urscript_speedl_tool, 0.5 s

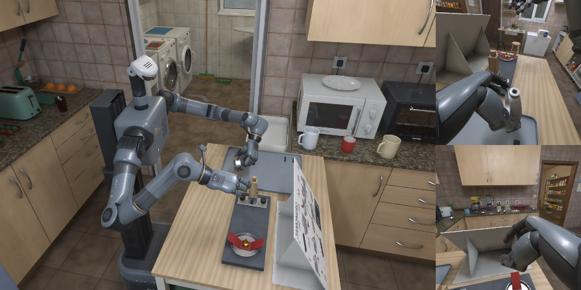R 84 705 773, 58 72 39, 74 -26 -62, 14, tips 16 25 123, 25 67 125, 6 44 74, -13 40 66. L 97 884 1125, -63 77 -13, -29 -8 95, 41, tips 16 -7 124, 27 -85 125, 6 -44 63, -14 -43 57. Base. Camera 1005, 0 56 83, 100 0 0

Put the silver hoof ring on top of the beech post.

speedl(in_tool([0.000, 0.000, 0.000, 0.00, 0.00, 0.00]), a=5) # right
rq_move(219) # right
set_thumb([0.000, 0.000, 0.000]) # right
set_index([0.000, 0.000, 0.000]) # right
set_middle([0.000, 0.000, 0.000]) # right
set_ring([0.000, 0.000, 0.000]) # right
speedl(in_tool([0.079, -0.086, -0.111, 0.44, 0.05, -0.53]), a=5) # left
rq_move(184) # left
set_thumb([0.000, 0.000, 0.000]) # left
set_index([0.000, 0.000, 0.000]) # left
set_middle([0.000, 0.000, 0.000]) # left
set_ring([0.000, 0.000, 0.000]) # left
set_base([0.000, 0.000, 0.000])
